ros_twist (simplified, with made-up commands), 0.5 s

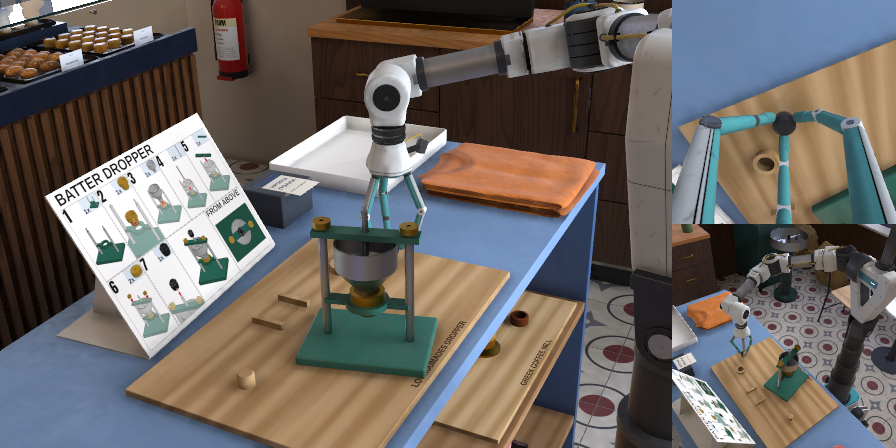R 595 -228 49, 0 0 -100, -74 67 0, 27, tips 0 -19 198, 17 10 199, -18 10 198. Base. Camera -232 905 765, 58 -69 -43, -78 -63 -5

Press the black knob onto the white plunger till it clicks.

twist: {linear: {x: -0.042, y: 0.079, z: 0.210}, angular: {x: 0.00, y: 0.00, z: 0.07}}
gripper: {position: 0.012}
thumb: {thumb_x: 0.000, thumb_y: 0.000, thumb_z: 0.000}
index: {index_x: 0.000, index_y: 0.000, index_z: 0.000}
middle: {middle_x: 0.000, middle_y: 0.000, middle_z: 0.000}
cmd_vel: {linear: {x: 0.000, y: 0.000}, angular: {z: 0.000}}
